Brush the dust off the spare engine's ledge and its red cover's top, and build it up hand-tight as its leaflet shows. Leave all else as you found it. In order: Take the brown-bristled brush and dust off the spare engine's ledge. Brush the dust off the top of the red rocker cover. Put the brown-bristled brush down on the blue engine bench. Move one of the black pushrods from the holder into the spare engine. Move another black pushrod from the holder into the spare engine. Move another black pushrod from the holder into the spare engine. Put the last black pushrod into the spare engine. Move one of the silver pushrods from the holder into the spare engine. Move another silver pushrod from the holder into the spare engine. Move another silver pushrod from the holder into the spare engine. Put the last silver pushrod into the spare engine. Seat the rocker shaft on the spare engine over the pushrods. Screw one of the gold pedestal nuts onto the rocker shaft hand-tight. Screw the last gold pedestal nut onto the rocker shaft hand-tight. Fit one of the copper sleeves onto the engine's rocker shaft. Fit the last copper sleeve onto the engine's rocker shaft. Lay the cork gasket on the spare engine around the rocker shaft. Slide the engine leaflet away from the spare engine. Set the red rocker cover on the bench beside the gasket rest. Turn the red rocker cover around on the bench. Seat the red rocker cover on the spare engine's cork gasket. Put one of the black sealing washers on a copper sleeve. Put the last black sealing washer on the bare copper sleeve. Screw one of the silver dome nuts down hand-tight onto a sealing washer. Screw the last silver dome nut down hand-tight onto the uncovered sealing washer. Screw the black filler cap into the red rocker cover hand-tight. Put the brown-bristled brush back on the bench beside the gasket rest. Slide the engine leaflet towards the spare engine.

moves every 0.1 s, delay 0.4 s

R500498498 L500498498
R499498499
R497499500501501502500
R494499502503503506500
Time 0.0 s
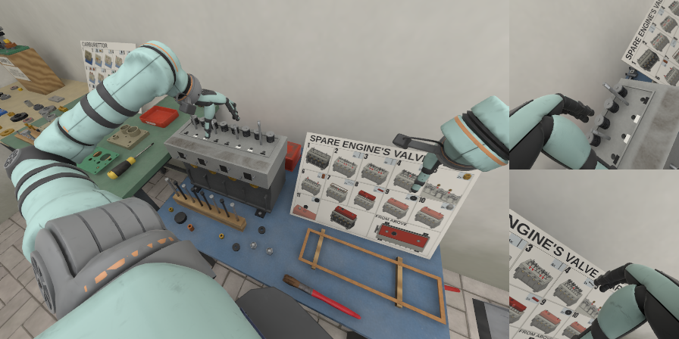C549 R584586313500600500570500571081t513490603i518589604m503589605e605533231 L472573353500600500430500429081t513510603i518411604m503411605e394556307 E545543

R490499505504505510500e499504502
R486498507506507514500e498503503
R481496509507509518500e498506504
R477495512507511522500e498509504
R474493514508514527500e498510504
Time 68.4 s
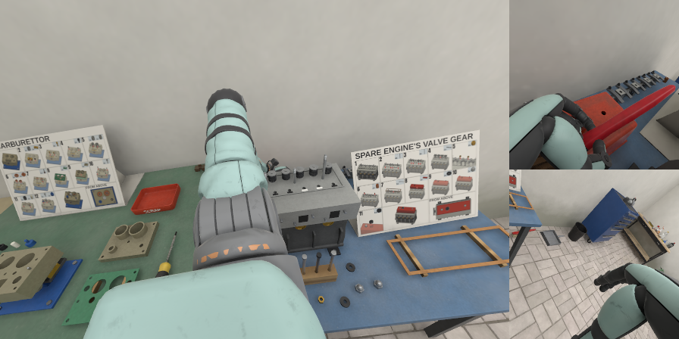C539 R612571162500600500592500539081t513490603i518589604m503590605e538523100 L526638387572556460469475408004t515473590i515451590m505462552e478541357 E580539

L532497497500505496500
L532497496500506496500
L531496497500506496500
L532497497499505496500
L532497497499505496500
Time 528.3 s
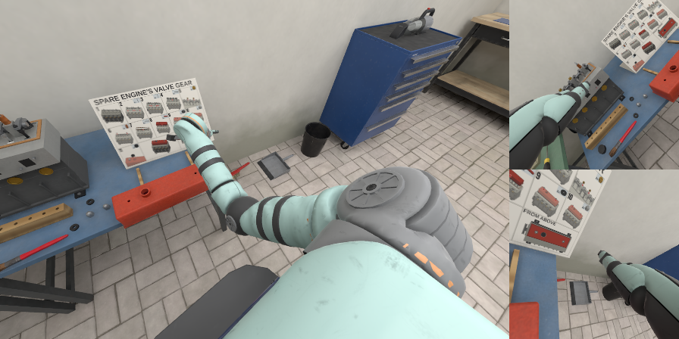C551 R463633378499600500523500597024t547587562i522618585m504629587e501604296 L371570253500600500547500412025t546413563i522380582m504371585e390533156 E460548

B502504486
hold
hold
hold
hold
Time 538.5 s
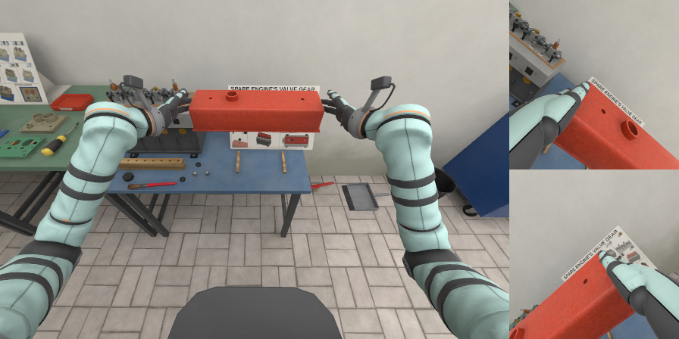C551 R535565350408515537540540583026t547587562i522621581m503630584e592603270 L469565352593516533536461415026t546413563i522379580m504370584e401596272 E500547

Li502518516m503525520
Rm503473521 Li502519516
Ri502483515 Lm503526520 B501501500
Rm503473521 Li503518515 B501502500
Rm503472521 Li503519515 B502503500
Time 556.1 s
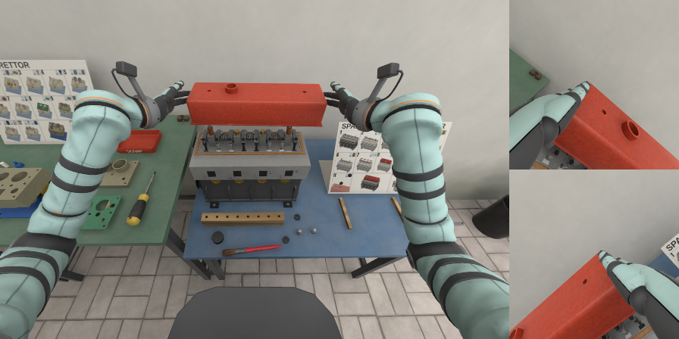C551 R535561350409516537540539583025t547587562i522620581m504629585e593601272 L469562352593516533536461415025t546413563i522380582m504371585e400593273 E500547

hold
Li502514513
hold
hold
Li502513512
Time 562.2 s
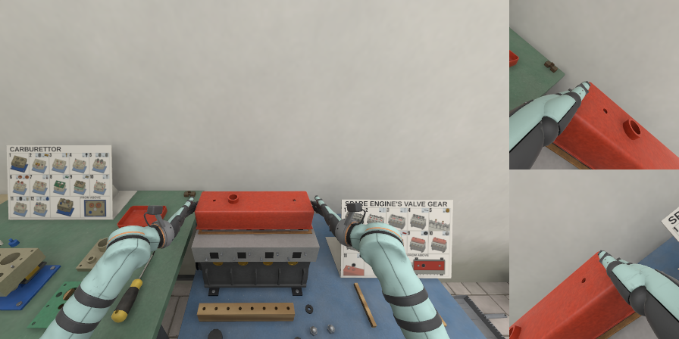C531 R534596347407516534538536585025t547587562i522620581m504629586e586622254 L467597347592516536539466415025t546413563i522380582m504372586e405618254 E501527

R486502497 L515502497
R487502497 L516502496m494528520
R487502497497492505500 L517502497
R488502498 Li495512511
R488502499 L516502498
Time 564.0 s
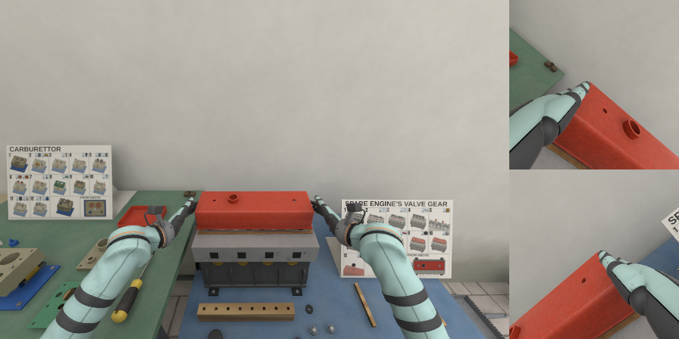C531 R534596347408516534538536585025t547587562i522620581m504629586e586622254 L467597347592516536540466415025t546413563i522379581m504371585e406618254 E501527

R485502496 L514502496
R486502496 L515502496
R488502497i497490510 L516502496i496512511m493528520
L517501497i496512511
R489502499i497490509m493471521 L518501499
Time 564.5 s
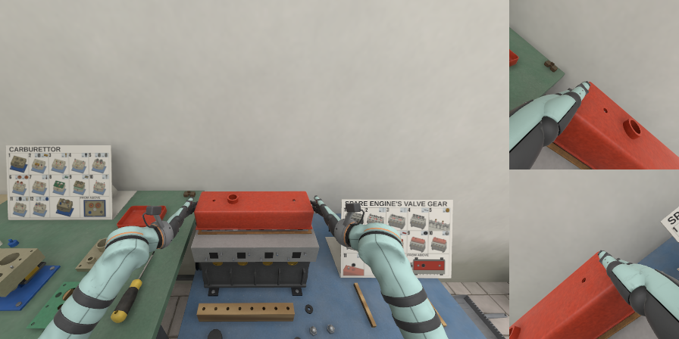C531 R533596347408517535539536585026t547587562i522621581m504629585e585622253 L467597346592516536539465415025t546413563i523380582m504371586e405617253 E501527

R489502501 L518502500
R488502501i497490509 L516502500
R486502501i497490509 L515502501
R485502501i498490509 L514502501
R484502501i498489510 L513502500
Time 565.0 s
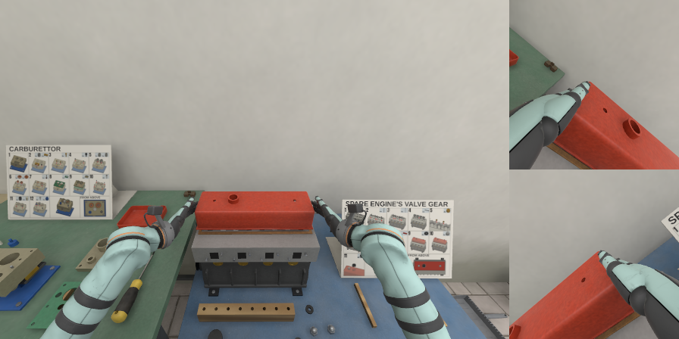C531 R534596347407516534538536585025t547587562i522621581m504629586e587622253 L468597347592516536539465415025t546413563i522379581m504371585e406618254 E501527

R484503499 L512502498
R484503497i498490510 L512503497
R485502497 L513503496i497512511
R486502496i498489511 L515502495i497512511
R488502496m493470521 L516502496
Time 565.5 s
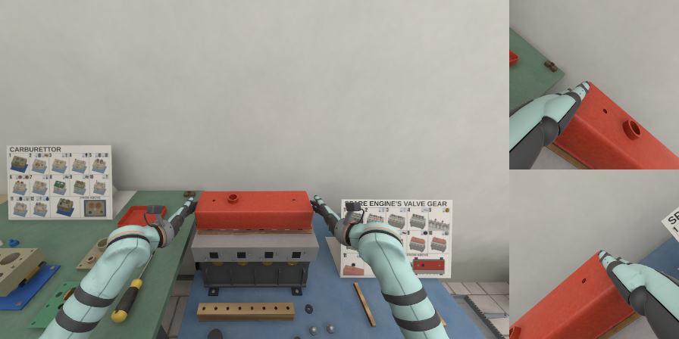C531 R533596347408516535538536585025t547587562i522620581m503629585e586622254 L467597347592516536539465415025t546413563i522380581m504371586e405617254 E501527

R489502497 L517502497m492529520
R489501499 L518501499
R489501500i497488511
R487502500 L516502499
R485502499i497489510 L514502499
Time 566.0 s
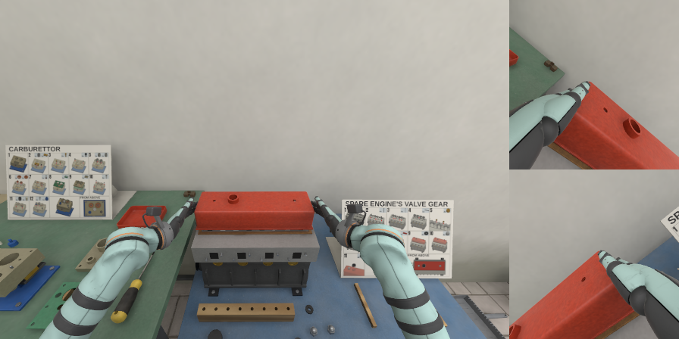C531 R534596346408517534538536585026t547587562i523621581m504629585e586622252 L467597346592516536539465415025t546413563i523379581m504371585e405617253 E501527

R485502499
hold
Rm492470520
hold
R486501499 L515501498
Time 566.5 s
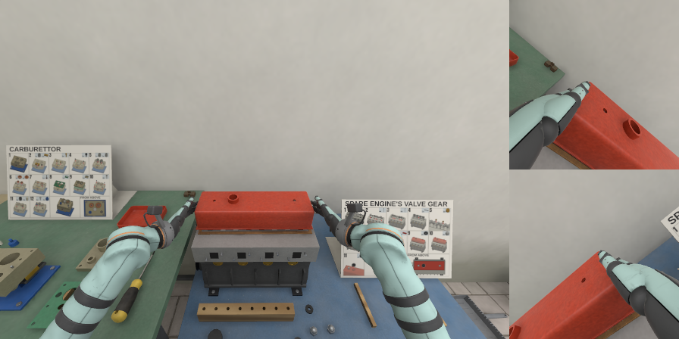C531 R534596347408516534538536585025t547587562i522620581m504629586e586622253 L467597347592516536539465415025t546413563i522379581m504371585e405617254 E501527

R486498499 L515498498
R486495499m493471520 L515495498
R486493498 L515493498
R486493497 L515493497i500513511m495529521
Li500513511m496529521
Ri504490510 Li503512511
Li504513512m498529521
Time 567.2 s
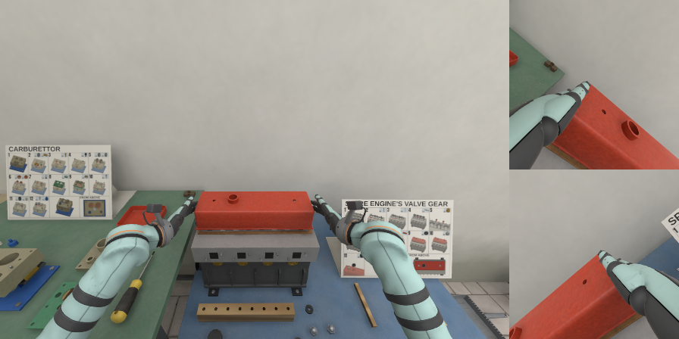C531 R534595347408517534538537585025t547587562i519620581m500628586e587621254 L467595346592516536539464415025t546413563i519379581m500371585e405617254 E501527

Ri505490510m499471521 Lm499529521
Ri506489510m500471521 Li505513512
Li504513512m500530522
Ri505489511m501471522 Lm500530522
R487498497i505489511 L515498497i504513513m501530522
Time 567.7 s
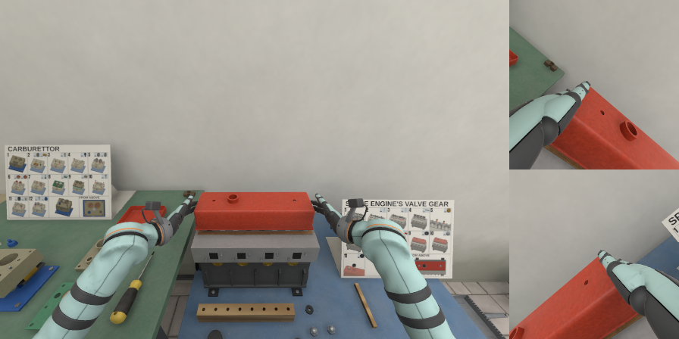C531 R534594346407517534538538584025t547587562i518621581m498629585e587621254 L467594346592516535539463416025t546413563i518379581m498371585e404616254 E501527

R487501498i506489511m502470522 L515501497500508495500i505513513m501530522
R487503498i506488511m502470522 L515504496i505514513m502530522
R487504498i506488511m502471522 L515506497i506513512m501530522
R487505499500492503500i505488511m500470522 L515505498i504512511m500530522
R486503499 L515503498i502512511
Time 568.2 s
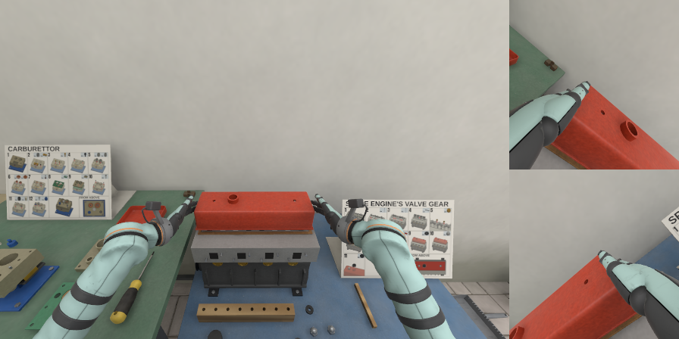C531 R534594346407517534538539584026t547587562i519621580m500630585e587621254 L467595346592516535539463416026t546413563i519379581m500371585e404616254 E501527

Lm496530521
Ri501488511 Li500512511
Ri500488511
Rm495470521 L515500499m494530521
R486500499i499488511 Li499512510
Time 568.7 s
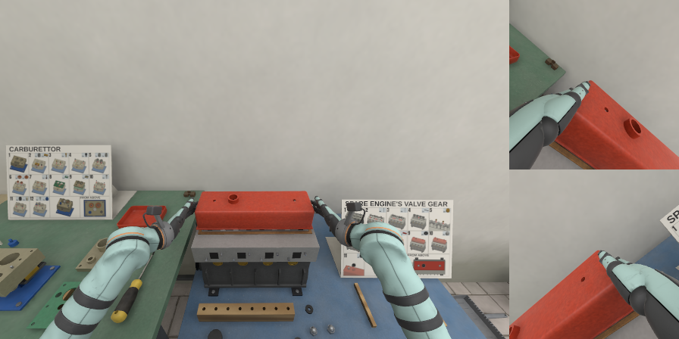C531 R534596347408517534538537585026t547587562i526621581m507629585e587622254 L467597346592515536539464415025t546413563i527380582m508371586e405618253 E501527

Rm494470521 L516500499i498512510
Ri498488511 L515500499m493529520
Rm493471520 L514500498i497512511
R485500498i498488511 Li497512511m492529520
Ri498488511m493471520 L514500497i496512511m492529520
R485500497i498488511 L515500496m491529520
Ri498488511 Li496512511
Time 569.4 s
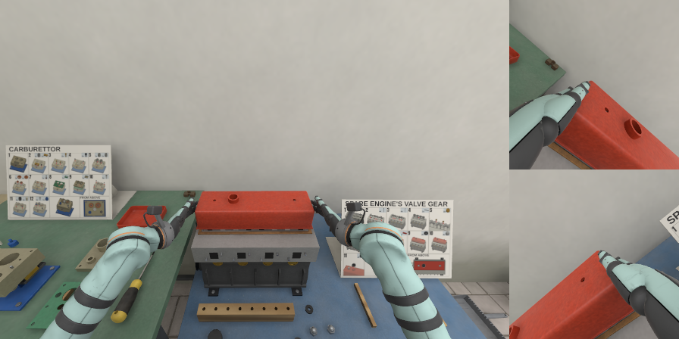C531 R534596347408517535539537585025t547587562i525620581m506629586e586622254 L467597347592515536539464415024t546413563i526381582m508372586e405618253 E501527

R486501497i498488511 L516501497i495511511m491529520
Ri497488511m493471520 Lm491529520
R487500498 L516501497i495511510m490529520
R487500499 L516501498i495511510
R486501500498492505500 L516501499i495511510
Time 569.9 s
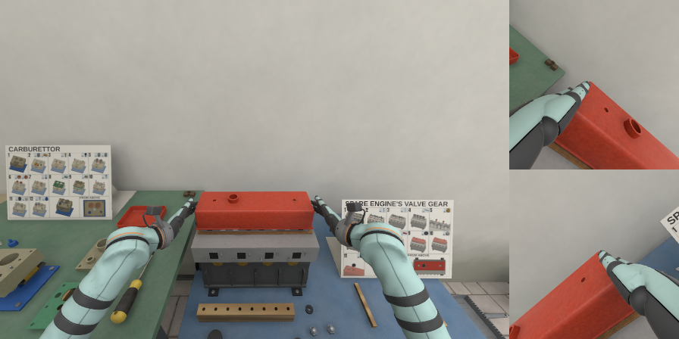C531 R534596347408517535539536585025t547587562i524620581m505629586e587622253 L467597346592515536539464415025t546413563i525380582m506372586e405617253 E501527

Ri498489511 L515502499i495511510m491529520
R485501499 L514502499
R484501499
L513502498
R484502497 L513502497
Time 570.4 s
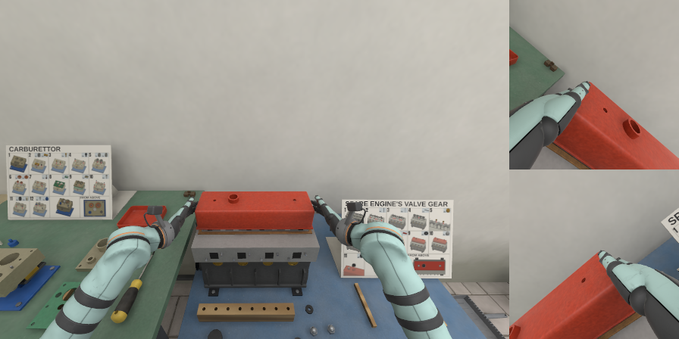C531 R534596347408517534538536585025t547587562i522620581m503629586e587622254 L468597347592515536539465415025t546413563i523379581m504371585e405618254 E501527

R485501497 L514502496
R486501497
R487501497 L515502496
L516502497
R488501498i498488511 L516502498
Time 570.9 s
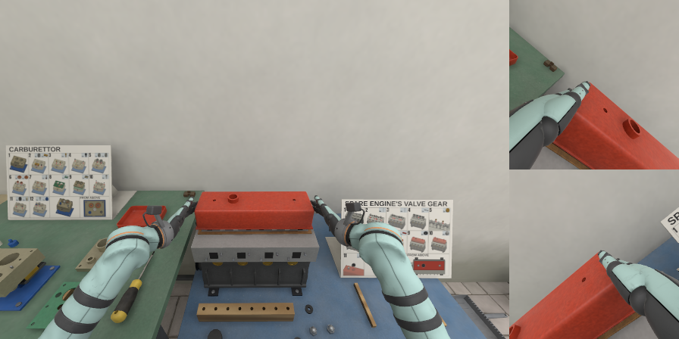C531 R533596347408517535539536585026t547587562i523621581m504629585e586622254 L467597347592515536539465415025t546413563i522380581m503371586e405617254 E501527

R487501499m495471521 L516502498
R486501499 L515502498m492529521
L514502498
Li496512511
hold
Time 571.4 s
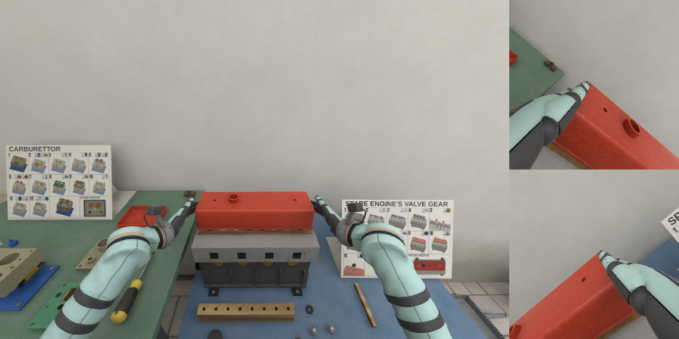C531 R534596347408517534538536585025t547587562i522621581m503629586e587622253 L468597346592515536539465415025t546413563i522379581m504371585e405617253 E501527

hold
R486501500 L515502499i497512511m492530521
L515502500
R486502500
R485502500 L513503499
R484501498 L512503498
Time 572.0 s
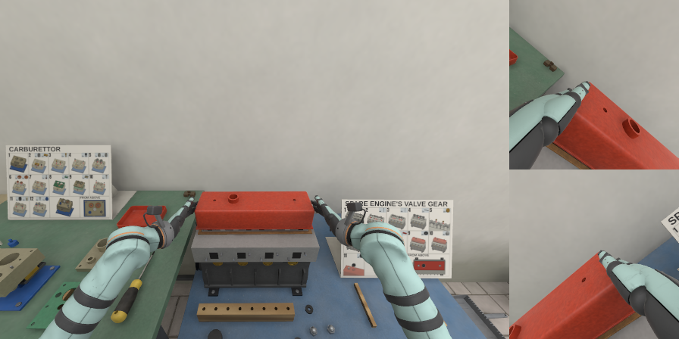C531 R534596347408517534538536585026t547587562i522621581m503629585e587622254 L467597347592515536539465415025t546413563i522379581m504371585e405617253 E501527

R483501497m495472521 L512502497i497512511
R484501497i499488511 L513502496
R486501496 L514502495
R487501496 L515502495
R488501497i498487511 L516502496
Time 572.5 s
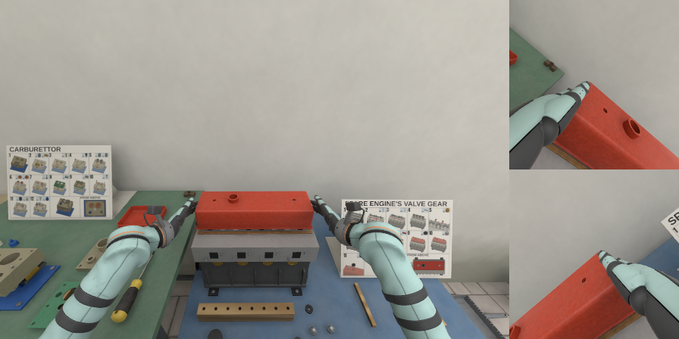C531 R534596347408517535538536585026t547587562i522621581m503629585e586622254 L467597347592515536539465415025t546413563i522380581m503371586e405617254 E501527

R489501498i498487512 L517502498
R489501499m494472521 L517502499m492530521
R487501501i498486512 L516502500
R485496500i501487512 L513496499i503512512m498530521
R483495497m503472521 L512495497m500530521
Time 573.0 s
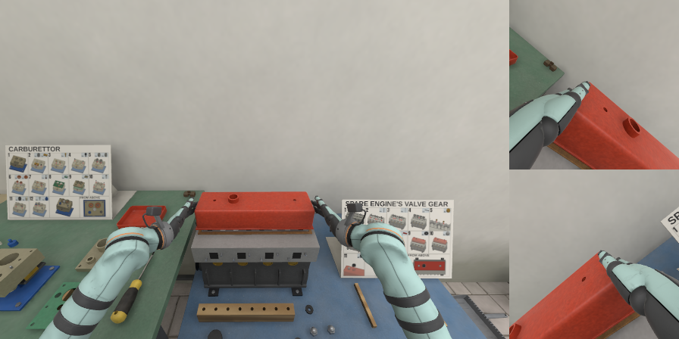C531 R534596346408517534538536585026t547587562i523621581m504629585e587622253 L468597346592515535539465415025t546413563i523379581m504371585e405617253 E501527

R482495496i504486513m504473521 L511496496i506511511m501530521
R482496496i505486513m506472521 L511497495i507511511m502530521
R483496495i506486513 L512497494i508511511m503529521
R484496494i507486513m507472521 L512496493i508511510m503529521
R485496493m507471522 L513496493i508510510m503529521
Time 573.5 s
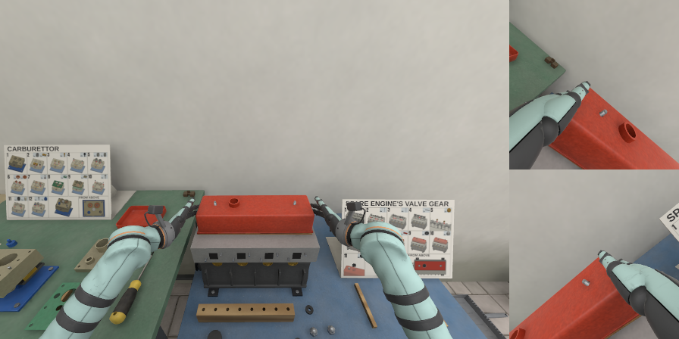C531 R534597347407517534538539584026t547587562i516621580m495629584e587621253 L468598346592516535539463416025t546413563i515380581m495371585e405617253 E501527

R486496494i507485514 L515496494i506510510
R488495495i507485514m505470522 L516495495i506511510m503530521
R489495497i507485514 L517495496i507510510
R488495499m505470521 L517495498m503530522
R486496498i505485513m505470521 L514496498i507512511m504531522
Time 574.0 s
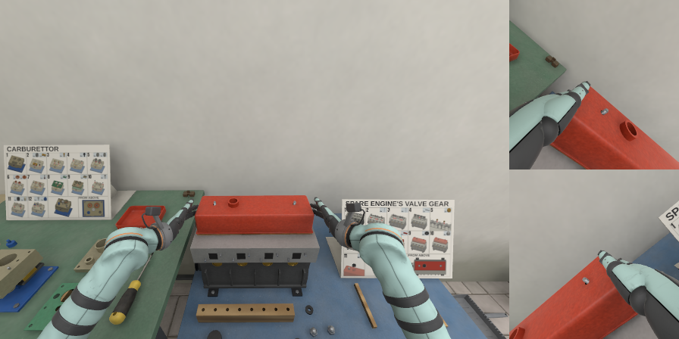C531 R533597345408517534538539584026t547587562i519621580m499630584e586622251 L467598345593515535538462416025t546413563i519380581m499371585e404617251 E501527

R484497498 L512496497
R483496498 Lm504531522
Lm504531522
Ri503486512 Li505511510
hold
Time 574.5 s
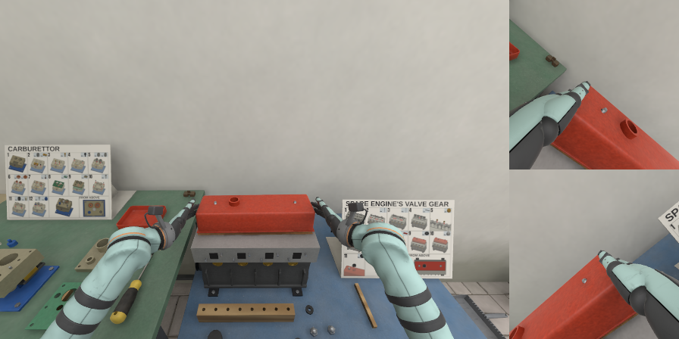C531 R534597346407517534538539584025t547587562i524620582m503629585e587621252 L468598346592515535538461416026t546413563i522378580m501370585e405617252 E501527

R484496497i502486512 L514496497i504512510
R484499497 L513498497
R484502497m503471521 L513501497m503532522
R484503497i501486512 L514502497i503512511
R484502497 L514502497
R485500497i501486512m502471521 L514500497
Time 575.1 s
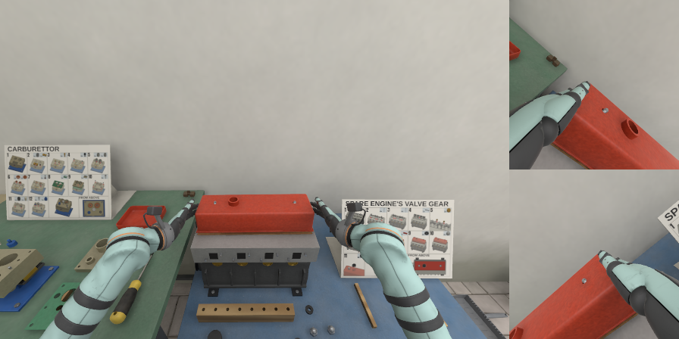C531 R534597346408517535538539584025t547587562i524620582m504629586e587622252 L467598346592515535538461416026t546413563i524379581m503371585e405617252 E501527

Lm500531521
Ri500486512 Lm499531521
Li500512511m498531521
R488497497i499486512m501471521 L511497497
R504497498m500470521e510495502 L495497497i499512511m498530521
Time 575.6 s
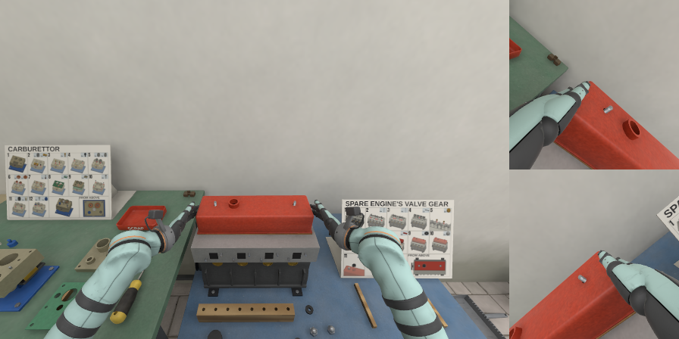C531 R534600346408517534538539584025t547587562i524620581m505629585e586622251 L467601346592515535538462416025t546413563i526380582m507371586e405618251 E501527

R519495498i498486512m500471521 L480495497i499511510m498530520e477487497
R515485497i499490508m500473517 L485484496i499507506m497526516e481486502
R505474496i499502498m500486508 L496474496i498493495m498514507
R499471497i499509493m501492504 L502472497i498490491m500506503
R498475499i499511491m502496502 L503475498i498490490m502502501
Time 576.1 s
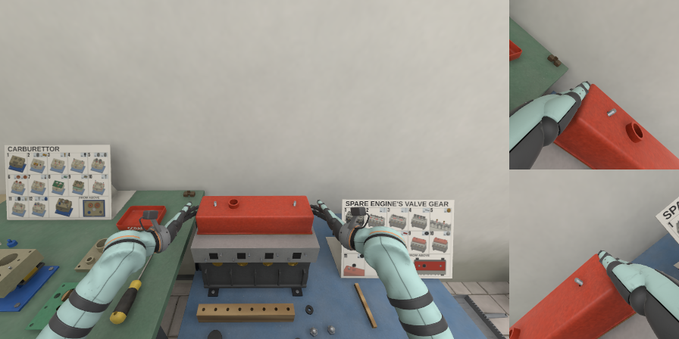C531 R538600346407516532536539585017t547587562i524612589m504620594e588622250 L464601346593514533536462415016t546413563i525388590m505381595e403617250 E501527

R500486500i500508493m500514491 L502485499i499494493m502492496
R500495499i500506495m499522485 L501494500i500496496m501479486
Ri500504496m499520485 Lm501479484
Ri500502498m499511489 Li500500499m500485487
Rm500504495 Li500500499
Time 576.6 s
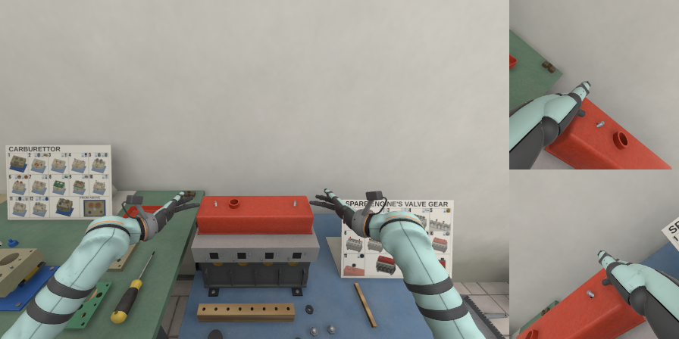C531 R540589346405514528531539587011t547587562i522616586m505605604e595617255 L461590345595512529532461413011t547413563i522383586m503395604e397611254 E501527

Ri500499500m500503497 Lm500497497
Rm500502498
Ri500499500
Ri501503496
Rm500499500
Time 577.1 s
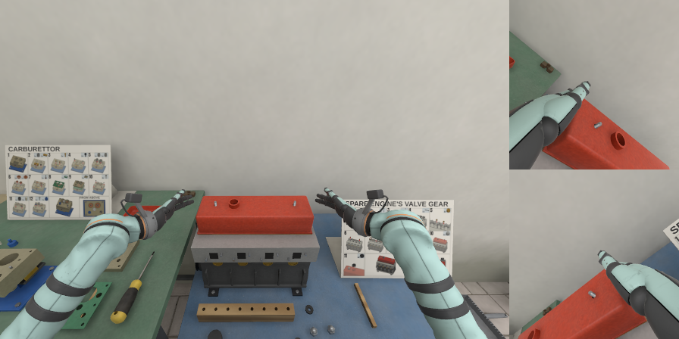C531 R540588346405514527531539587023t547587562i522619584m504627587e595616256 L461589345595512529531461413024t547413563i522381582m504372587e396610254 E501527

Rm500499500 L500498499
Rm500499500
Rm500504495 E494509
E477532
E453565
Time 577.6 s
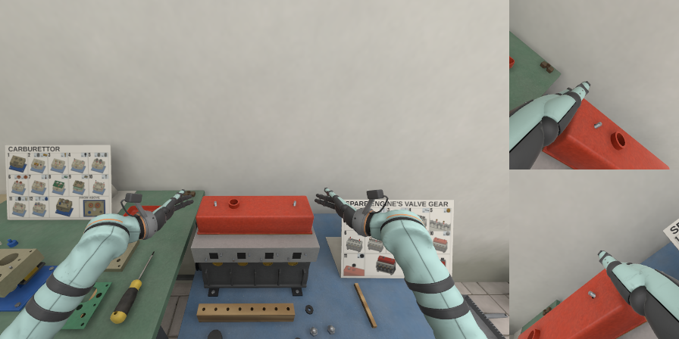C531 R540588346405514527531539587022t547587562i522617585m504625590e595616256 L461589345595512529531461413025t546413563i522380581m504371586e396610254 E501527

E432594
E422608
E425603
E443579
Ri500499500m500499500
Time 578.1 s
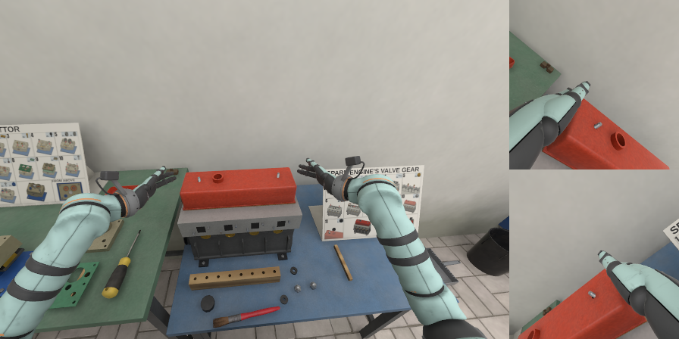C541 R525584352402514516520539590023t547587562i522618585m504626589e591612269 L446585341591512540541461418025t546413563i522380581m504371586e393606243 E494537

Ri500502497m500503496
Rm500503496
hold
hold
hold
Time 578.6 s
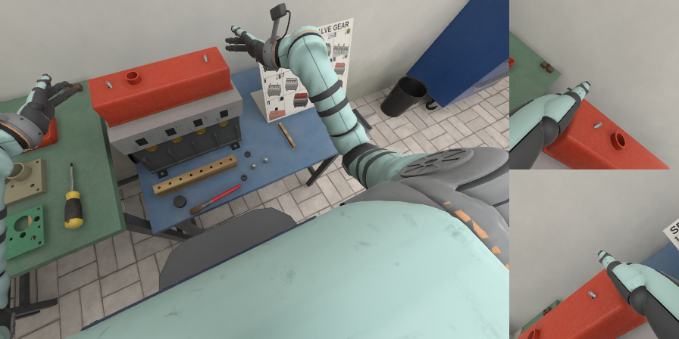C566 R483574360402514484491539592021t547587562i522617586m504625591e572602302 L412575326574512567565461435025t546413563i522380581m504371586e392596216 E475562

hold
Rt501500500i500502497m500499500
Rt513488507i497497503m500490507
Rt519465522i494486512m499450515
Rt506440535i492476516m501419493
Rt473424536i494476514m502426465
Rt453432523i496484508m500458458
Rm500489475
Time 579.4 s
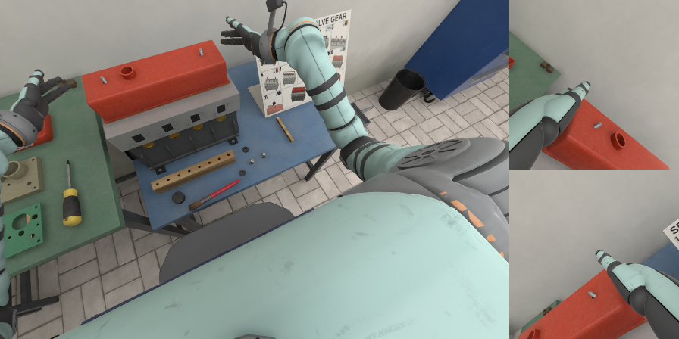C567 R482574360402514483490539591023t553582566i521616587m504620595e571602303 L411575326573512567566461435025t546413563i522380581m504371586e392596216 E475563

Rt476477498m501498494
Rm501500497
Rt493495498
R503501496502498499500t496506500i500496501 L500497497499501503500
R509506489507493497500t497511497i500491500m500500499 L496492493497504509500
